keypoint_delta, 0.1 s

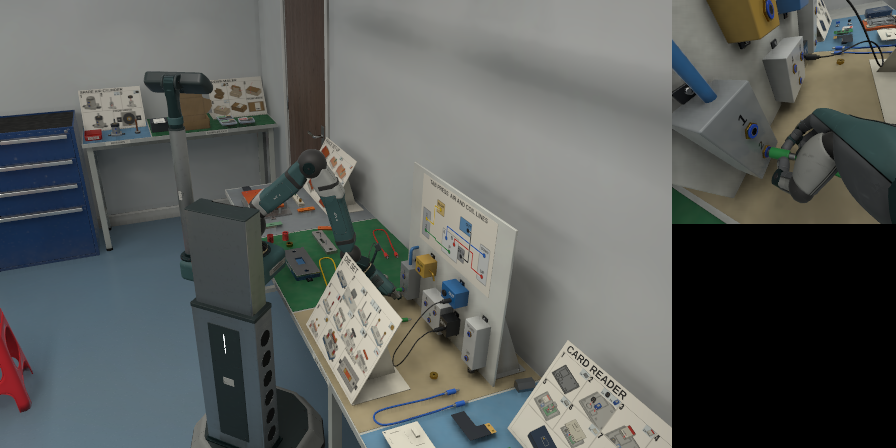R 224 1156 1796, 58 66 48, 39 30 -87, 2, tips 15 35 105, 18 59 108, 6 46 63. Base. Camera 2063, 0 44 90, 100 0 0

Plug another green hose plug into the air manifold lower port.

R512497504501502495498499503t506522487i505478484m500500500 B500500500
